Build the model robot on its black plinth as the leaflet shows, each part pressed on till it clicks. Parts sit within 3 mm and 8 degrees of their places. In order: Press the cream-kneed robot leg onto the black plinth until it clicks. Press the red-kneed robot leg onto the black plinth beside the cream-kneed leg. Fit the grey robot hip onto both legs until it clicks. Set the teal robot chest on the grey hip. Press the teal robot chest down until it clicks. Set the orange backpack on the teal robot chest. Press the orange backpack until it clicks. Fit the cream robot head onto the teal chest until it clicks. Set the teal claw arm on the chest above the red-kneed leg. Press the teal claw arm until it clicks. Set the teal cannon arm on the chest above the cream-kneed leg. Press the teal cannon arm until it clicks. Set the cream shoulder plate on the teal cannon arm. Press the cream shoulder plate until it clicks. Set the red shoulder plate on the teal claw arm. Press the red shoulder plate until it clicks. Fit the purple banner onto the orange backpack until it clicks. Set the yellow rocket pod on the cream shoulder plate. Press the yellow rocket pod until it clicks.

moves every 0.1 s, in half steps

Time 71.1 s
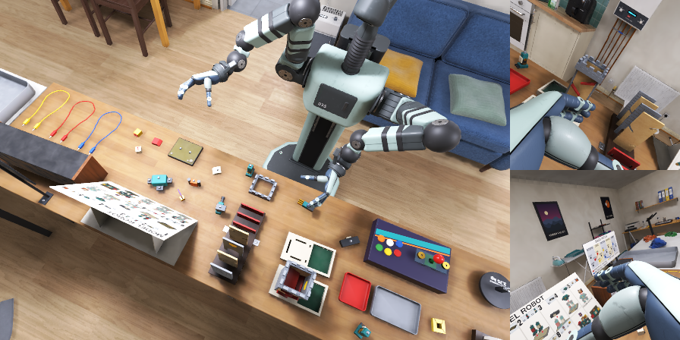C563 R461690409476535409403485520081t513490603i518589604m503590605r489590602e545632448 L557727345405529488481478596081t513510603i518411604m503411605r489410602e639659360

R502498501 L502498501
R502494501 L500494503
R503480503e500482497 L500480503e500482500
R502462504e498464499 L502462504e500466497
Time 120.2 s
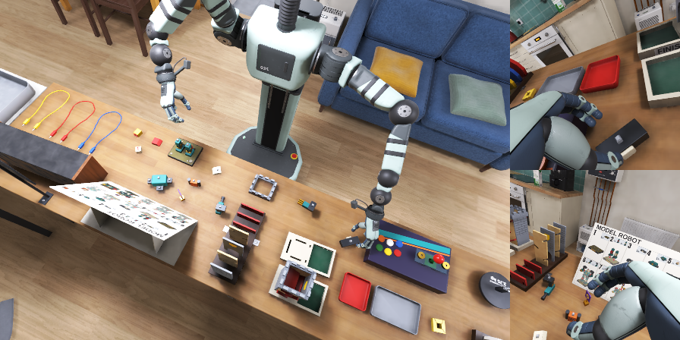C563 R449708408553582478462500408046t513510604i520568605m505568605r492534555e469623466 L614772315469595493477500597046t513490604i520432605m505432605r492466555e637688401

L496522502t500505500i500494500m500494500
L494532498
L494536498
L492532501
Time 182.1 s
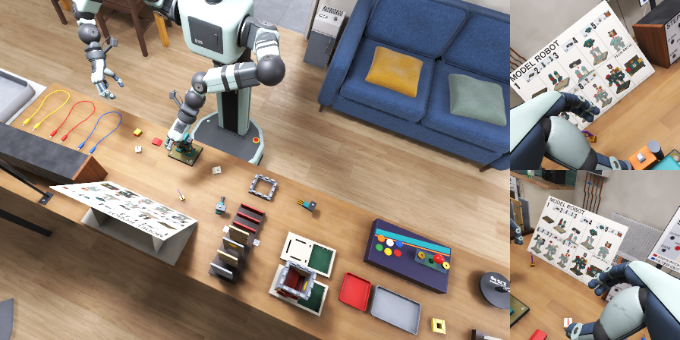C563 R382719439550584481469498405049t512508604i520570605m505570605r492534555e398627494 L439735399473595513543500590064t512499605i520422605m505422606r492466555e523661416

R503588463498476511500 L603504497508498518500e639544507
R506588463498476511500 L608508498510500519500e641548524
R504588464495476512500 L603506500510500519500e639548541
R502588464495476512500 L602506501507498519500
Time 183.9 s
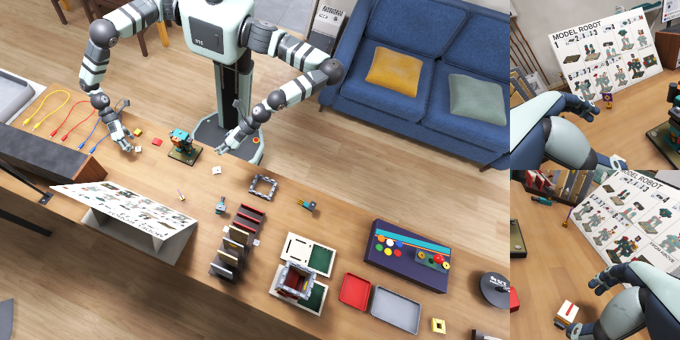C563 R382772416536593494518487402050t512508604i520570605m505570605r492534555e381678469 L482738398448582524541500591064t512499605i520422605m505422606r492466555e579684441

R499498504
R498498506
hold
hold
R499500502
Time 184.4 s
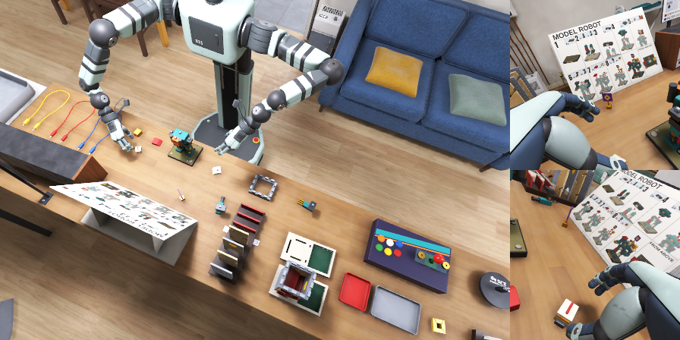C563 R382772416536593494518487402050t512508604i520570605m505570605r492534555e380678470 L482738398448582524541500591064t512499605i520422605m505422606r492466555e579684441

hold
R502504501
R506514500
R510526498
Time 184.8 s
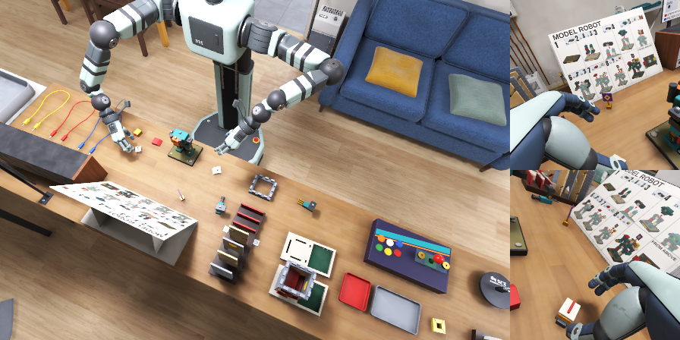C563 R382774416536593494518487402050t512508604i520570605m505570605r492534555e380679469 L482738398448582524541500591064t512499605i520422605m505422606r492466555e579684441

R513534498
R514534496
R511528496
R507522501
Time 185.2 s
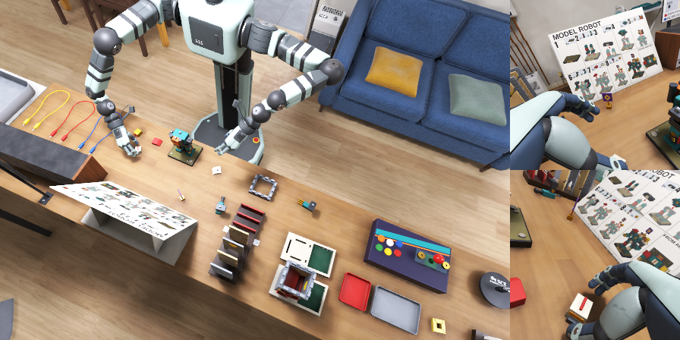C563 R384781415536593494518487402050t512508604i520570605m505570605r492534555e381685468 L482738397448582524541500591064t512499605i520422605m505422606r492466555e579684441

R506514502
R504508501
hold
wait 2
Rt500504500i500496500m500497500
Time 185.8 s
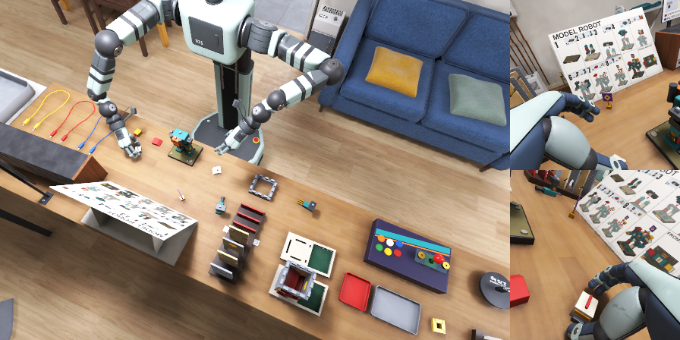C563 R385783415536593494518487402050t512508604i520570605m505570605r492534555e381687468 L482738398448582524541500591064t512499605i520422605m505422606r492466555e579684441

Rt500506500i500495500m500495500
Ri500495500
Rt500505500i500495500m500495500
Rt500504500i500495500m500496500
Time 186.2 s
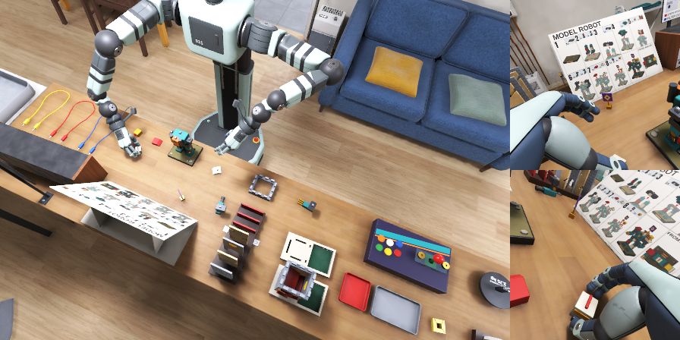C563 R385783415536593494518487402037t513515604i520563605m505564605r492534555e381687468 L482738398448582524541500591064t512499605i520422605m505422606r492466555e579684441

Rt500504500i500496500m500496500
Rt500504500i500496500m500496500
Rt500504500i500496500m500496500
Rt500504500i500496500m500496500
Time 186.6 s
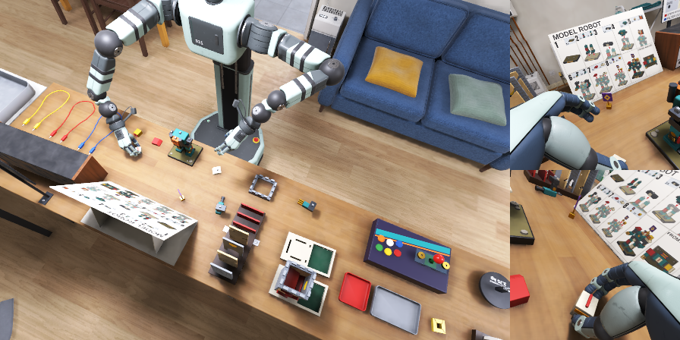C563 R385783415536593494518487402028t513519604i520559605m505560605r492534555e381687468 L482738398448582524541500591064t512499605i520422605m505422606r492466555e579684441

Rt500504500i500496500m500496500
Rt500499500i500501500m500496500
Rt500504499i500498499m500499499
Rt501514497i499494499m500495498r500501498
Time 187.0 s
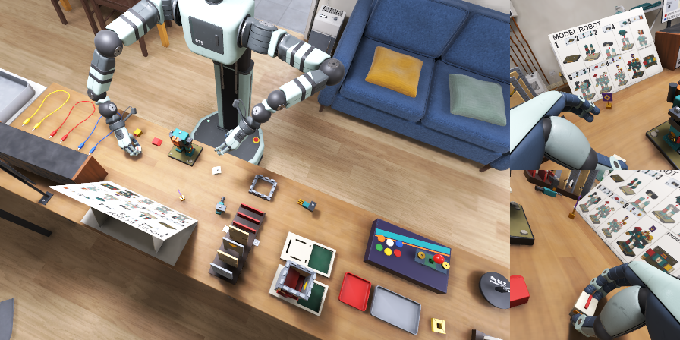C563 R385783415536593494518487402025t513520604i520557605m505557605r492534555e381687468 L482738398448582524541500591064t512499605i520422605m505422606r492466555e579684441

Rt502523493i499489497m500491496r500500497
R500488503t502523492i499488497m500489496
R500466503t502523492i499487496m500488496r500500498
R505440494500502500500t501516495i499491498m500492498r500500498
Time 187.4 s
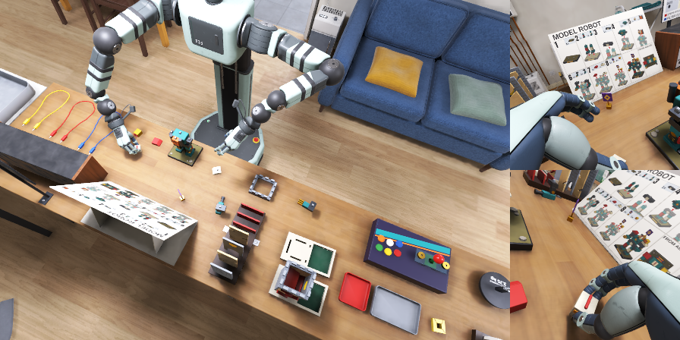C563 R385778415536593494517487402021t513522604i520555605m506556604r492534552e382684468 L482738397448582524541500591064t512499605i520422605m505422606r492466555e579684441

R513418482500508500500r500500498e529428491
R523408470500514500500r500500498
R531408461500518500500m499492497r500500498
R535412456500520500500
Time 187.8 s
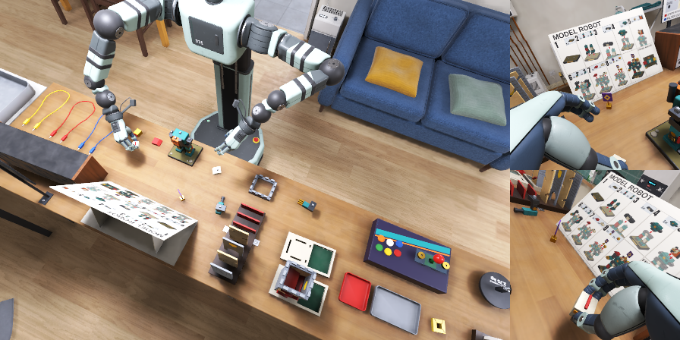C563 R391759407535593490506487401021t513522604i520556605m506556605r492534550e390667467 L483738398448582524541500591064t512499605i520422605m505422606r492466555e579684441

R536414455500522500500t502517495r500501498
R544418461500524500500
R555420473502526501500
R567430489502526501500e580428521
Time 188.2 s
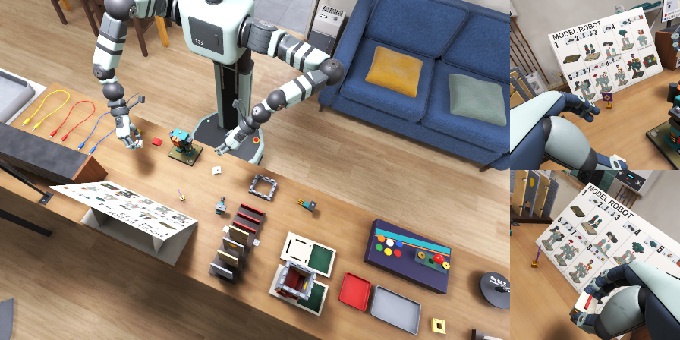C563 R402741399533593484488487402021t513522604i520556605m505556605r492535548e405650468 L482738397448582524541500591064t512499605i520422605m505422606r492466555e579684441

R580444511500528500500r500501499e563430534
R587464531500528500500e547438541
R587480546500526500500e538450538
R586492556502524501500e533464532
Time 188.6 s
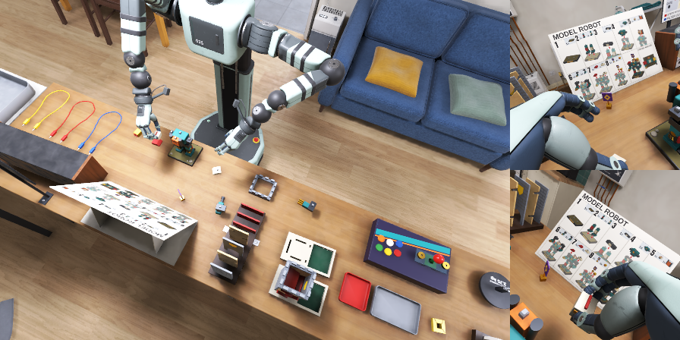C563 R422734405529593477468487406021t513522604i520556605m505556605r492536547e416636477 L483738398448582524541500591064t512499605i520422605m505422606r492466555e579684441

R587498559502522501500e534476522
R576506553499520502500e530492508
R558514540499516502500e521508491
R537522524500510500500e504520477
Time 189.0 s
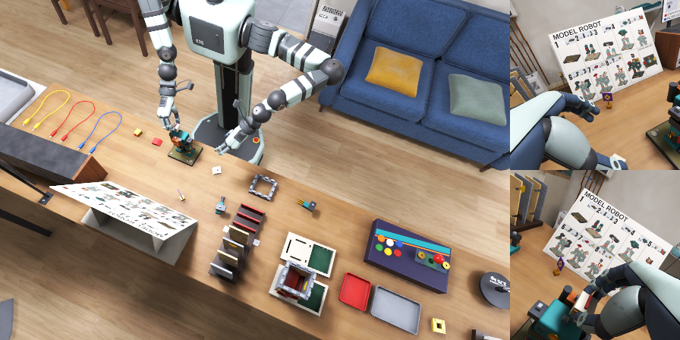C563 R437736415526593474456487411021t513522604i520556605m505556605r492536547e423633479 L483738398448582524541500591064t512499605i520422605m505422606r492466555e579684441

R515528510e484528470
R500526503e478526476
Re488516490
hold
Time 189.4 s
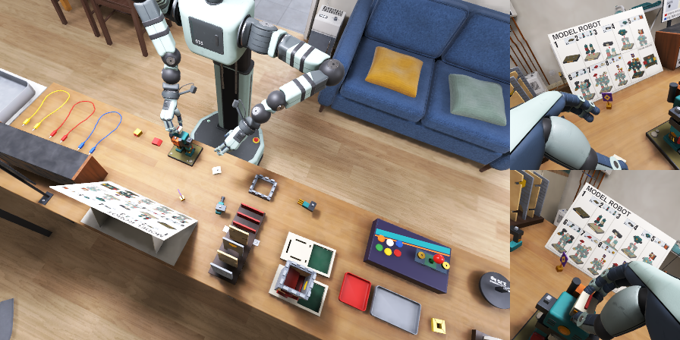C563 R438741415526593473455487412021t513522604i520556605m505556605r492536547e420638475 L482738397448582524541500591064t512499605i520422605m505422606r492466555e579684441

hold
hold
R500498500505502497500
R501496496511502491500
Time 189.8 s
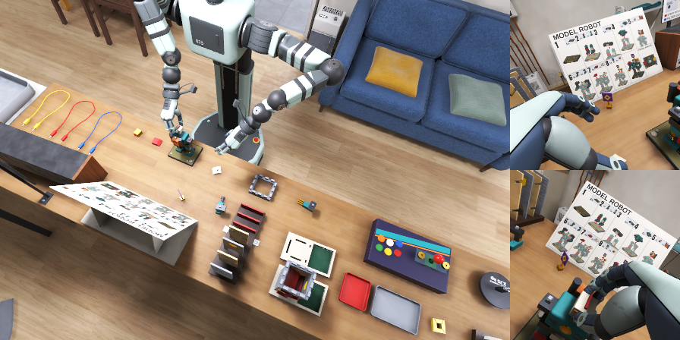C563 R438740415526593475454489412021t513522604i520556605m505556605r492536547e419637475 L483738398448582524541500591064t512499605i520422605m505422606r492466555e579684441

R501498496509500492500t503517495
R498502499504500495500
R500502500
hold
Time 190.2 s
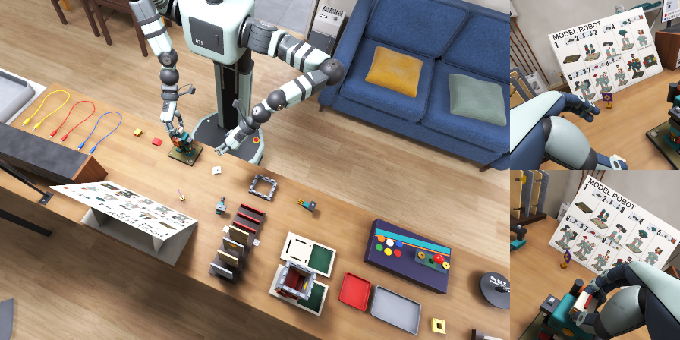C563 R438741414530593479454495412021t514522604i520556605m505556605r492536547e416638475 L482738398448582524541500591064t512499605i520422605m505422606r492466555e579684441

hold
hold
R499500504500498500500
R497502503500496497500
